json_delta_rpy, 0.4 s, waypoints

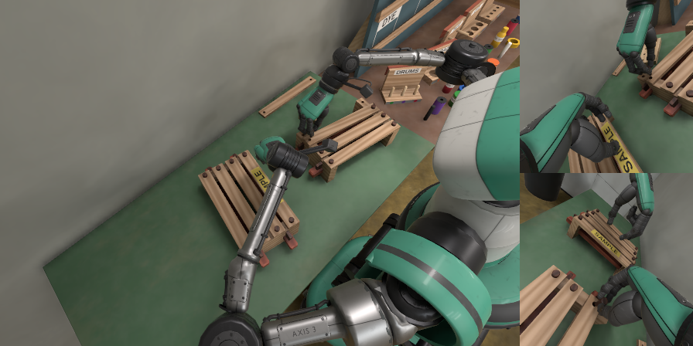R 485 -64 139, 1 -1 -100, 12 99 -1, 6, tips 15 36 124, 25 56 126, 6 58 125, -10 43 56, -22 42 51. L 452 124 182, 3 -3 -100, -89 44 -4, 42, tips 15 -18 125, 24 -75 125, 6 -75 126, -10 -40 66, -21 -39 60. Base. Camera 157 421 828, 41 -32 -85, -69 -72 -6

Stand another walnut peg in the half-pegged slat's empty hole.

{"right": {"position": {"x": 1.1, "y": 1.8, "z": -12.7}, "rotation": {"roll": 0.5, "pitch": -0.2, "yaw": 0.5}, "grip": 0.00, "thumb": {"thumb_x": 1.5, "thumb_y": 11.1, "thumb_z": -3.6}, "index": {"index_x": -2.2, "index_y": -6.6, "index_z": -2.5}, "middle": {"middle_x": -0.2, "middle_y": -5.6, "middle_z": -2.5}, "ring": {"ring_x": -0.1, "ring_y": 0.3, "ring_z": -0.2}, "little": {"little_x": 0.4, "little_y": 0.0, "little_z": 0.0}}, "left": {"position": {"x": 0.1, "y": -0.2, "z": -0.3}, "thumb": {"thumb_x": 0.5, "thumb_y": 0.2, "thumb_z": 0.0}, "index": {"index_x": 0.0, "index_y": 0.1, "index_z": 0.0}, "middle": {"middle_x": 0.0, "middle_y": 0.7, "middle_z": 0.0}, "ring": {"ring_x": -0.1, "ring_y": 0.0, "ring_z": -0.2}, "little": {"little_x": 0.7, "little_y": -0.1, "little_z": 0.0}}}
